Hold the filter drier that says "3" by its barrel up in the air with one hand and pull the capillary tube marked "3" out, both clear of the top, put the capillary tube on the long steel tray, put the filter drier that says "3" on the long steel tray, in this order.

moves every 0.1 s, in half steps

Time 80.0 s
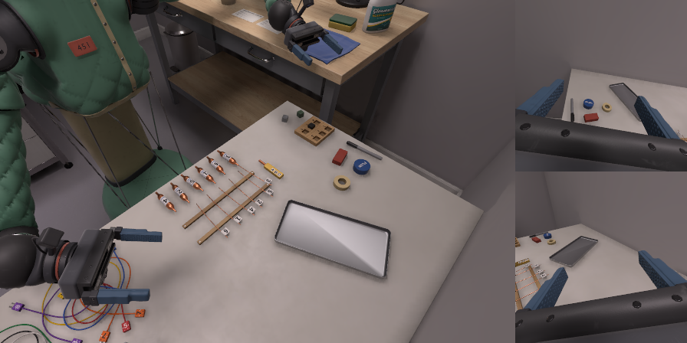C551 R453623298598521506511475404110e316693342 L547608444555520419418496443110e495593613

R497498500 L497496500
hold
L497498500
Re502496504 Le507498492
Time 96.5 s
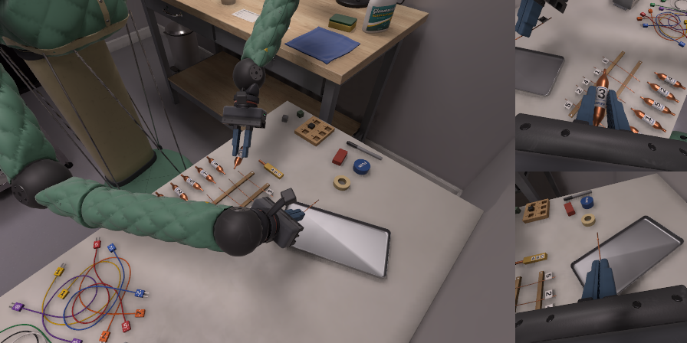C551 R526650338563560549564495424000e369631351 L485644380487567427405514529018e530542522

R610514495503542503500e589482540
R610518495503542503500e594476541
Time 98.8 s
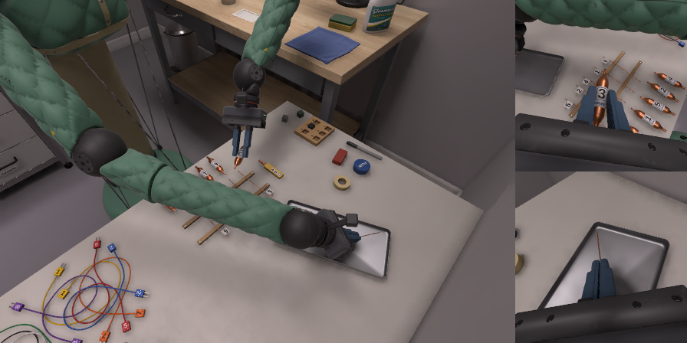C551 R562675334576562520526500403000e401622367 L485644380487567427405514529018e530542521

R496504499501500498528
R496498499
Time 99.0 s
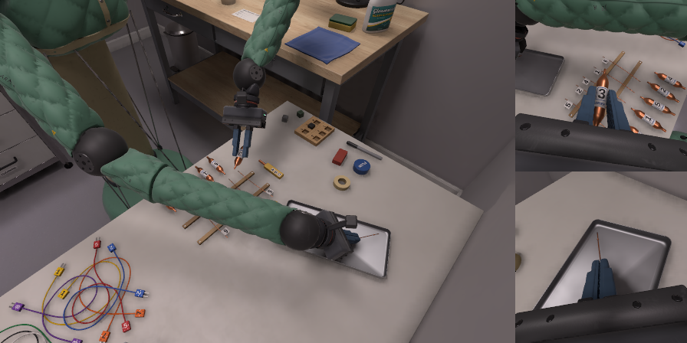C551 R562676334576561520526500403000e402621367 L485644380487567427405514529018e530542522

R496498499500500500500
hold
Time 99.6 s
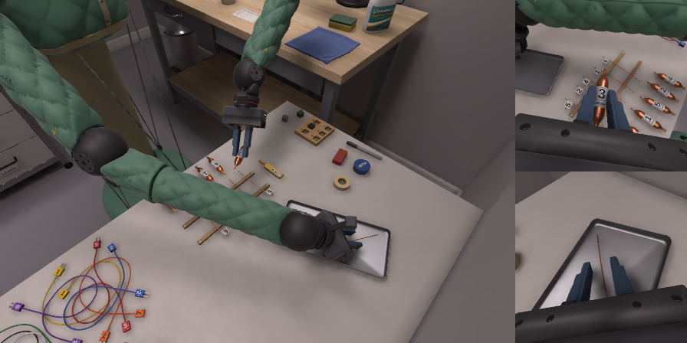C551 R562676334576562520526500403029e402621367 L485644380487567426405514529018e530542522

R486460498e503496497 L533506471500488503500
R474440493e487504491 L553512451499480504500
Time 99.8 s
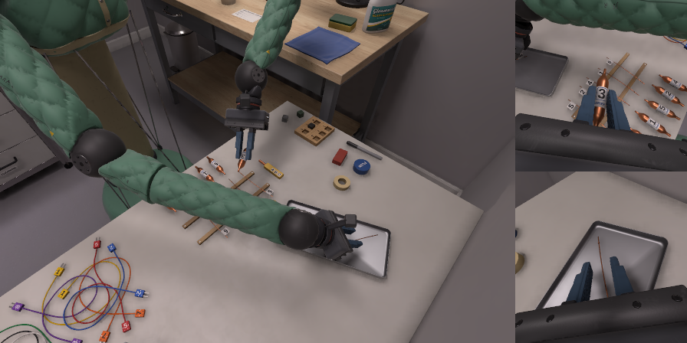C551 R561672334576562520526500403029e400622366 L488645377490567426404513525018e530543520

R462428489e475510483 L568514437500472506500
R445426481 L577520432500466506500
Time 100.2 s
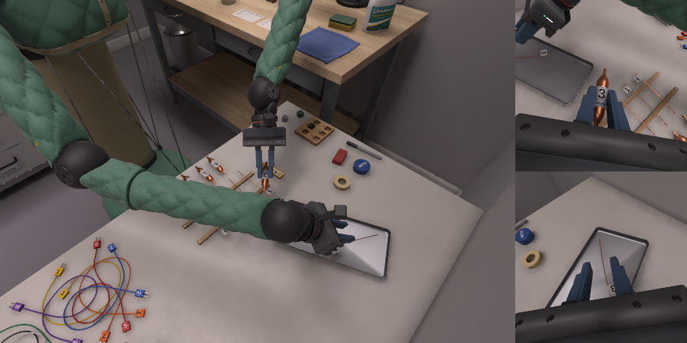C551 R550658331576562520525499403029e388628361 L504650364503567425400508503018e529552513

R410448470 L583532432499460507500e479572445
R410456470 L579538436499462507500e476570439
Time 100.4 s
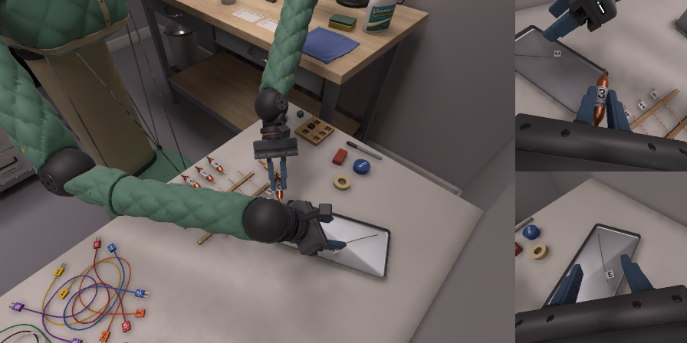C551 R541653328576562519525499403061e380631358 L513653357511567426401505490018e527559508

R410458470 L574544439499464507500e472570434
R422464475 L562544450499470504500e473560437
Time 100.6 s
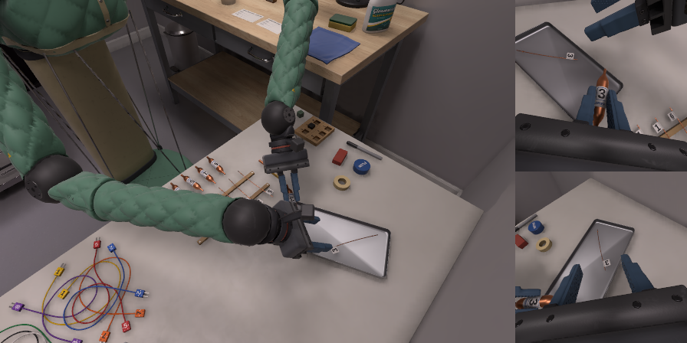C551 R533649325576562519525499403061e372633355 L521658350518567428403502478018e525565503

R427468477 L548546460500476503500
R443472483 L536536470499486502500
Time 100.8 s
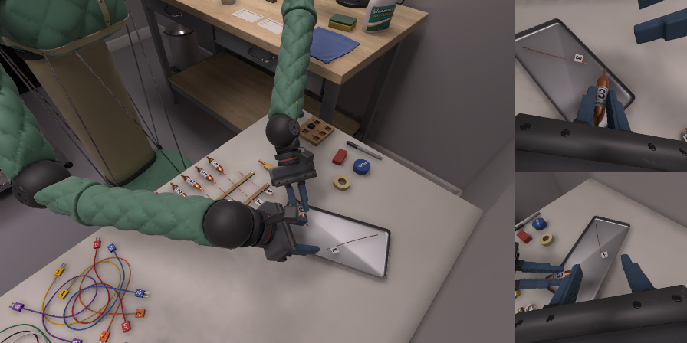C551 R527647322576562519525499403061e365634352 L525662347522567430404501471018e522570498

R454478486 L525528480499492502500
R476486495 L512516492
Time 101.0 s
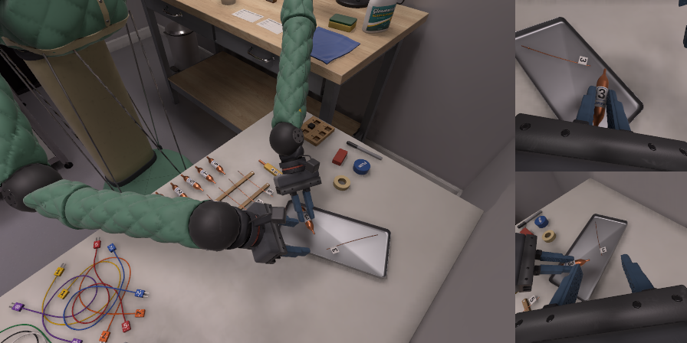C551 R520644320576562520525499403061e361635351 L530667343525567430406500466018e521572495

hold
R499496502 L499496502
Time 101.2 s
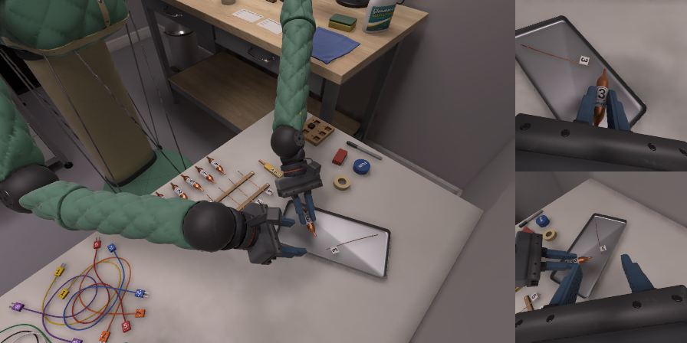C551 R519643320576562520526500403061e360635350 L530668343525567430406500466018e520573495

hold
hold
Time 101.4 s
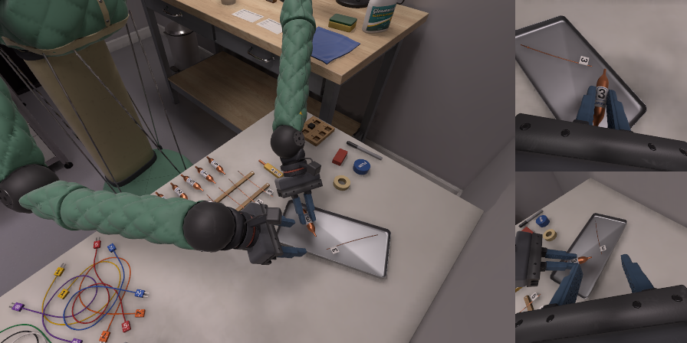C551 R519643320576562520526500403061e360635350 L530668343525567430406500466018e520573494

hold
R500498503
hold
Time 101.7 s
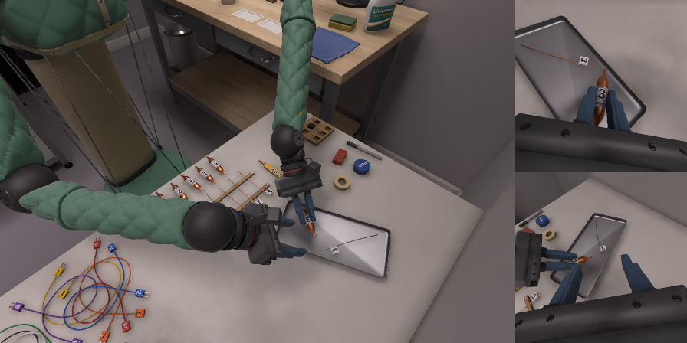C551 R519643320576562520526500403061e360635350 L530668343525567430406500466018e520573495

hold
L497498500
R499496502
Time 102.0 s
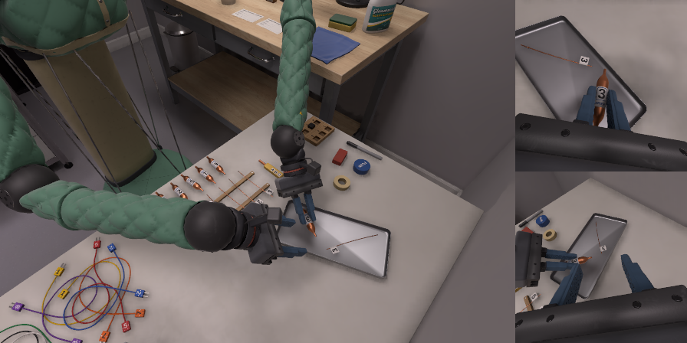C551 R519643320576562520526500403061e360635350 L530668343525567430406500466018e520573495

hold
L497506503497500497500
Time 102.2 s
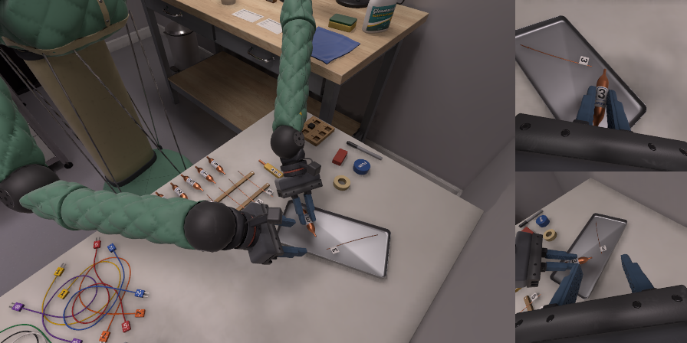C551 R519643320576562520526500403061e360635350 L530668342525567430406500466018e520573494

L495520506493500496500
L495532506491500495500
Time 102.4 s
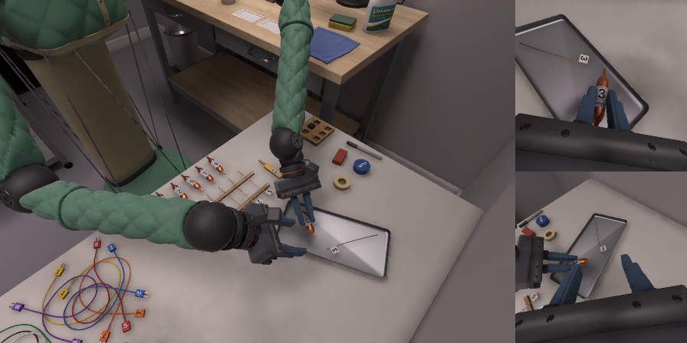C551 R519643320576562520526500403061e360635350 L530670343526566429406500466018e519577496

L496532505493500496500
L497522503
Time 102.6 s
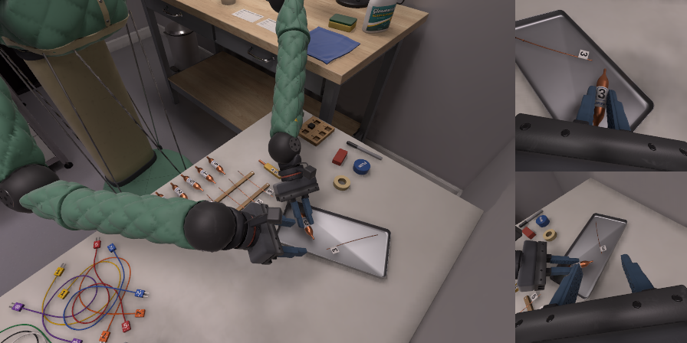C551 R519643320576562520526500403061e360635350 L530674343527563427406500466018e517582497

L497514503
L499504502498500499518
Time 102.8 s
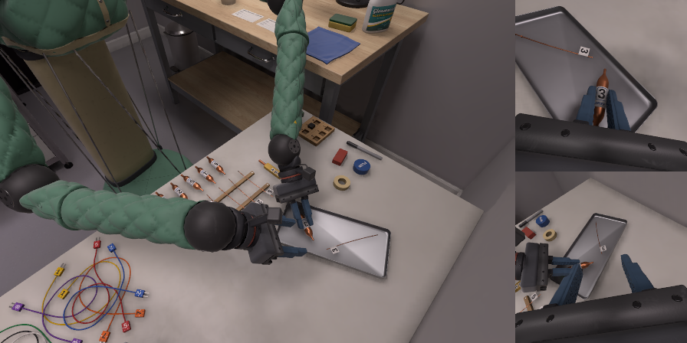C551 R519643320576562520526500403061e360635350 L530675343527563427406500466018e517584497

hold
hold
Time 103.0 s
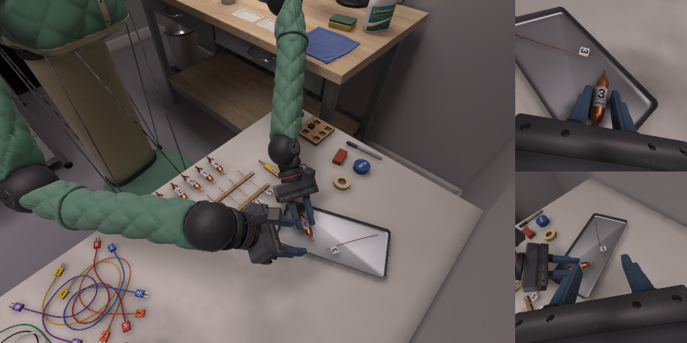C551 R519643320576562520526500403061e360635350 L530675343527563427406501466035e516584498

hold
hold
hold
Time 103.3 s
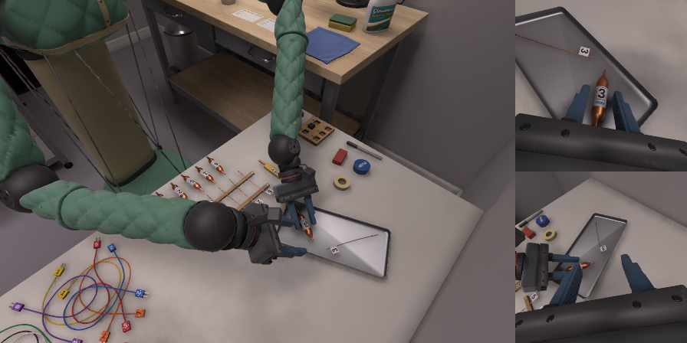C551 R519643320576562520526500403061e360635350 L530676343527563427406501466036e516584498

R499496502 L496486505
L495466509
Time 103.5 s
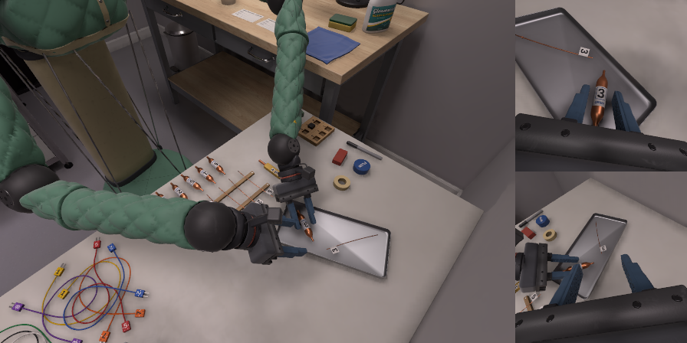C551 R519643320576562520526500403061e360635350 L529674344527563427406501466036e517584498

L491442519
L485422529
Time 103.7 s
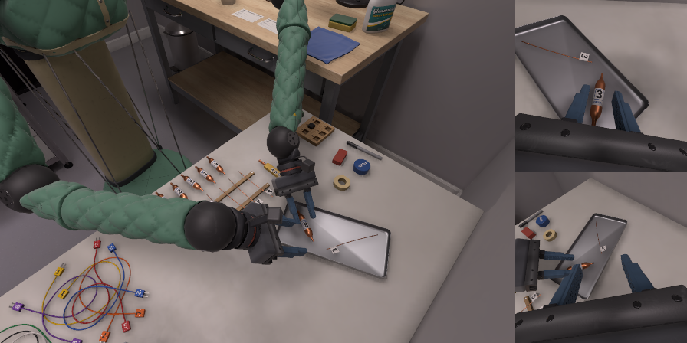C551 R519643320576562520526500403061e360635350 L529668346527562427406501466036e518581500

L476412543500500500540
L467412556502500501540
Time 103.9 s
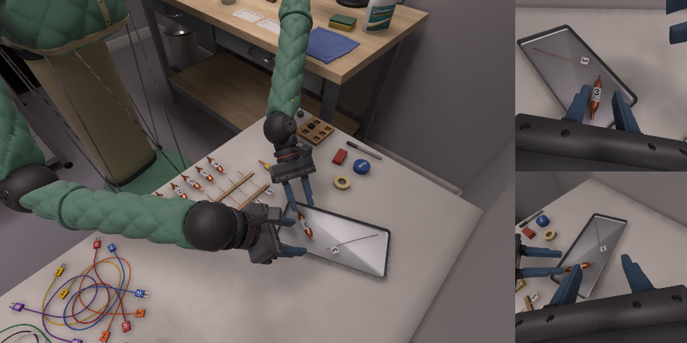C551 R519643320576562520526500403061e360635350 L526659351527562427406501466036e521576505

L462418562502500501540
L462430560500502500540
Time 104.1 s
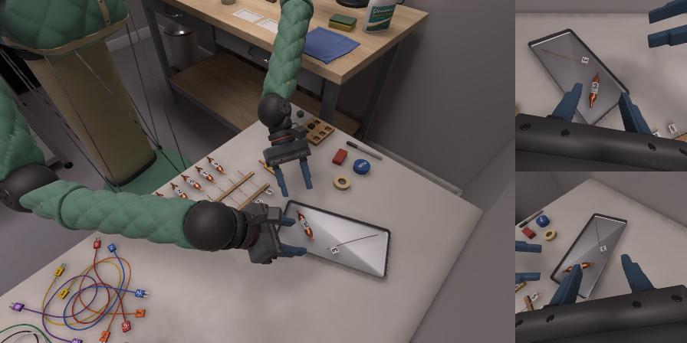C551 R519643320576562520526500403061e360635350 L522651357527563427406501466068e524570512

L466446552500502500523e508484546
L472456545e504490538
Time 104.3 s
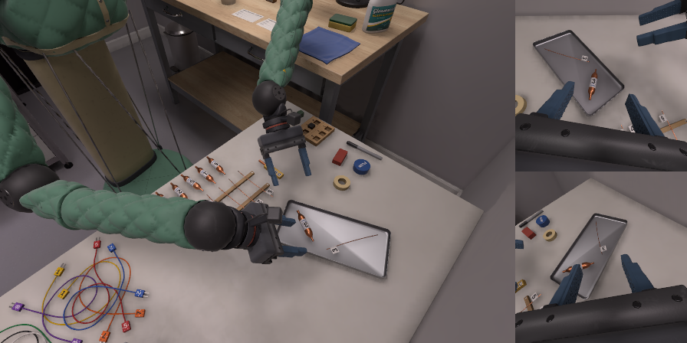C551 R519643320576562520526500403061e360635350 L520646361527563427406501466080e525568519

L479470530e503492521
L490484515e503492503
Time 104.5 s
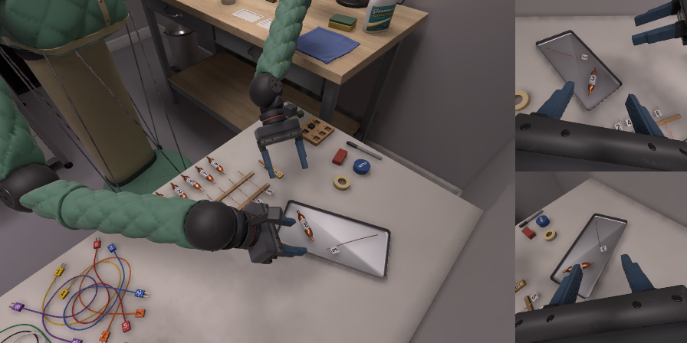C551 R519643320576562520526500403061e360635350 L517643365527563427406501466080e525567522

Le501498493
hold
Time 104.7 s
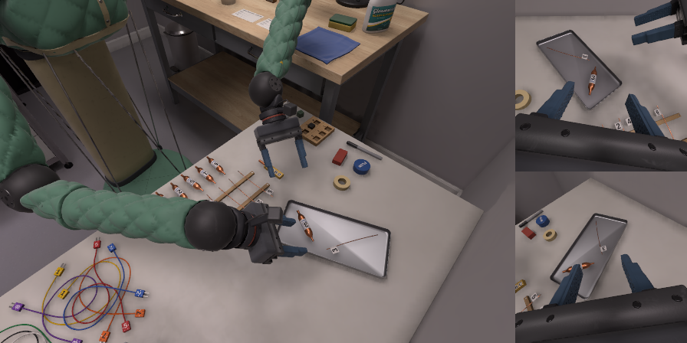C551 R519643320576562520526500403061e360635350 L517643365527563427406501466080e526567523

hold
hold
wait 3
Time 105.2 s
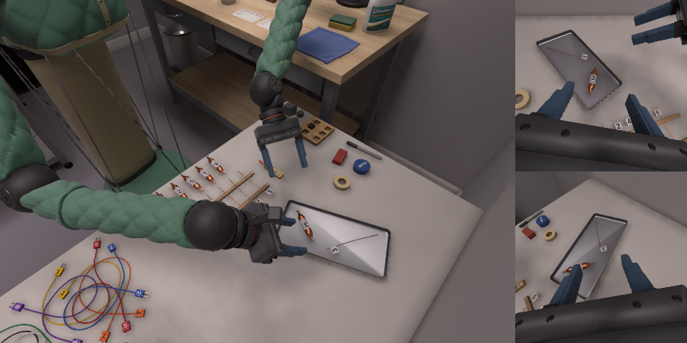C551 R519643320576562520526500403061e360635350 L517643365527563427406501466080e525567523

L497498497
hold
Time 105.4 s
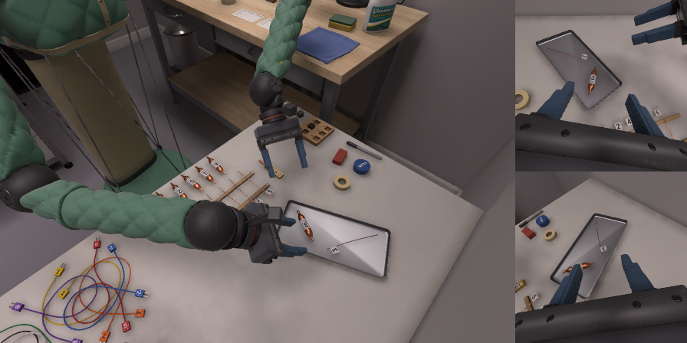C551 R519643320576562520526500403061e360635350 L517643365526563427406501466080e525567523

L496496499
hold
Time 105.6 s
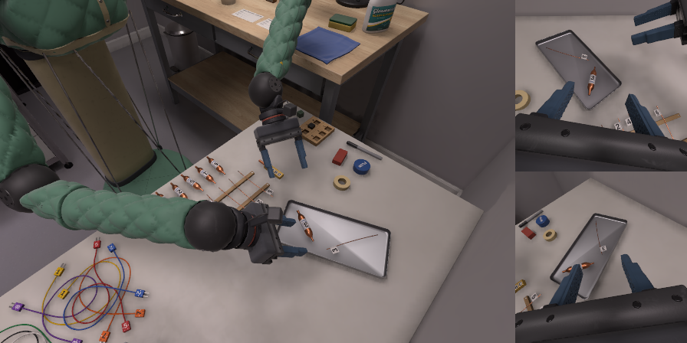C551 R519643320576562520526500403061e360635350 L517643365526563427406501466080e525567522

hold
hold
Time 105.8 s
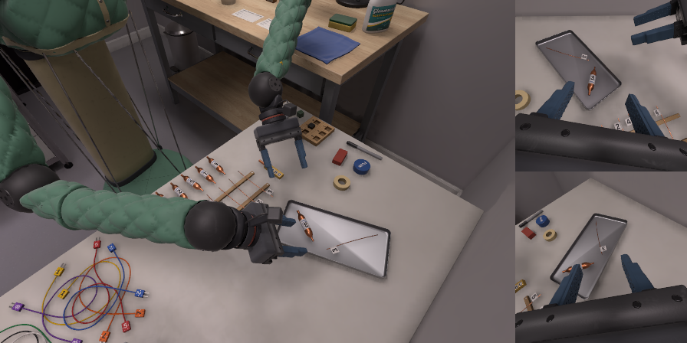C551 R519643320576562520526500403061e360635350 L517643365527563427406501466080e525567522

hold
hold
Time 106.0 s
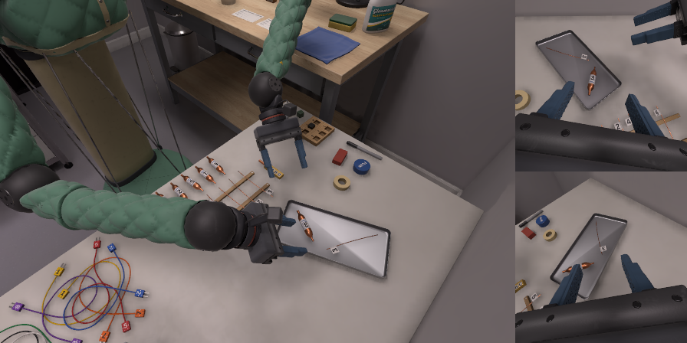C551 R519643320576562520526500403061e360635350 L517643365527563427406501466080e525567522

hold
hold
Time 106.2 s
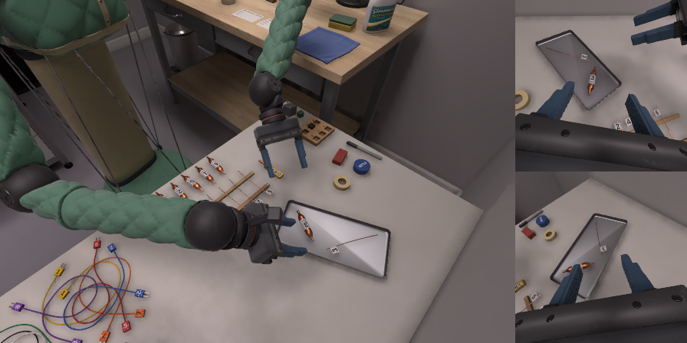C551 R519643320576562520526500403061e360635350 L517643365526563427406501466080e525567522

done
